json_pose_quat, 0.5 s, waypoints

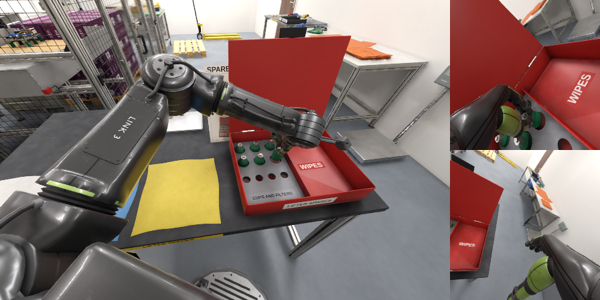R 454 -366 433, 0 0 -100, 100 0 0, 96, tips 15 -12 123, 21 106 124, 4 106 125, -13 107 122, -28 104 102. L 537 -22 78, 9 14 -99, -99 -10 -11, 7, tips 14 -34 124, 24 -53 125, 6 -58 125, -10 -43 56, -22 -42 51. Base. Head 20 46. Camera 98 25 485, 65 24 -72, 34 -94 0
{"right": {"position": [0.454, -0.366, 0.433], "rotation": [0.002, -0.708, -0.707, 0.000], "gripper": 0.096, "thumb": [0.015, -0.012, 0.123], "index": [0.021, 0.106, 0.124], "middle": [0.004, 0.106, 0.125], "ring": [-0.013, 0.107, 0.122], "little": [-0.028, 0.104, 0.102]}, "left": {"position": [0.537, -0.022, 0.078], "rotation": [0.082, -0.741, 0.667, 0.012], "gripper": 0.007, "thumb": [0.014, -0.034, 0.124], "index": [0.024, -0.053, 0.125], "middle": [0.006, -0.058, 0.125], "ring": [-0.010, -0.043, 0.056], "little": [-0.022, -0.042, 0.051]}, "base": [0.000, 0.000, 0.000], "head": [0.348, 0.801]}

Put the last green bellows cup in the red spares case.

{"left": {"position": [0.539, -0.020, 0.065], "gripper": 0.000, "thumb": [0.015, -0.043, 0.122], "index": [0.023, -0.049, 0.124], "middle": [0.006, -0.052, 0.123], "ring": [-0.011, -0.043, 0.056], "little": [-0.021, -0.041, 0.051]}, "head": [0.346, 0.801]}
